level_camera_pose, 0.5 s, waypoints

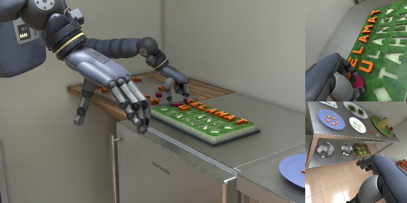R -76 259 713, 0 100 0, 98 0 -21, 96, tips 15 -12 123, 21 106 124, 4 106 125, -13 107 122, -28 104 102. L 82 467 1479, 0 100 0, -100 0 9, 14, tips 15 -27 125, 15 -66 126, 6 -45 63, -10 -43 56, -22 -42 51. Base. Camera 510, 0 30 95, 100 2 0
R481565428500600500598500479096t500500500i500500500m500500500r500500500l500500500 L520617620500600500400500509014t500500500i500500500m500500500r500500500l500500500 B500500500

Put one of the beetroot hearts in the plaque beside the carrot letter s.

L520613620500600500400500510020t500504500i500496500m500500503r500501502l500500502
